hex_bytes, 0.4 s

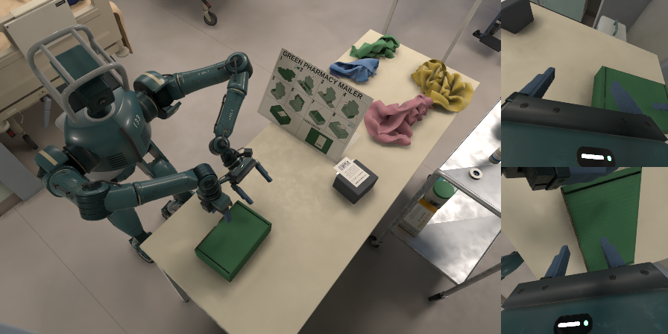R -98 1124 514, 17 98 -13, 77 -21 -61, 58. L 33 1124 606, 66 53 -53, -59 -7 -80, 104. Base. Camera 1248, 0 85 53, 100 0 0

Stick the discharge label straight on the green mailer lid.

80080080080080080078784F5AA8A28C47D8B5F80B800800800
